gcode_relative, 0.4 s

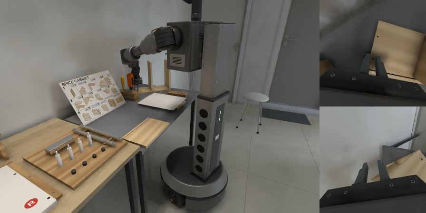R 626 -350 1054, 74 35 -57, -52 -24 -82, 28. L 662 49 775, 30 -16 -94, -47 -88 0, 16. Base. Camera -624 969 1279, 66 -63 -40, -70 -72 -3

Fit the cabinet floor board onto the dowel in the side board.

T2 G91 G1 X-0.4 Y0.0 Z36.8 A-1.7 B-0.4 C2.3 S16.2
